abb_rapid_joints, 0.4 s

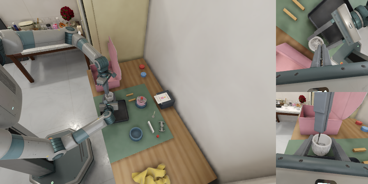R joints 12 -6 -12 85 -118 68 -73, 577 123 52, 23 91 -34, 97 -24 0, 65. L joints 69 34 -86 103 75 -79 29, 561 108 116, -2 -14 -99, -64 -76 13, 3. Torso joints 824. Base. Camera 488 -554 989, 27 54 -80, 92 -37 6
T_ROB_R: MoveAbsJ [11.5,-5.8,-12.3,85.1,-118.1,67.7,-73.1], vmax, fine, tool0;
T_ROB_R: g_MoveTo 64.7;
T_ROB_L: MoveAbsJ [68.6,33.6,-85.9,103.4,75.0,-79.1,29.0], vmax, fine, tool0;
T_ROB_L: g_MoveTo 3.4;
Set_torso [824.0];
Set_base [0.0,0.0,0.0];

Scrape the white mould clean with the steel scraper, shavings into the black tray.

T_ROB_R: MoveAbsJ [11.9,-6.1,-12.9,84.2,-119.2,67.7,-72.6], vmax, fine, tool0;
T_ROB_R: g_MoveTo 55.6;
T_ROB_L: MoveAbsJ [67.4,32.8,-86.2,100.8,76.0,-78.3,23.0], vmax, fine, tool0;
T_ROB_L: g_MoveTo 0.0;
Set_base [-0.1,-0.1,0.0];
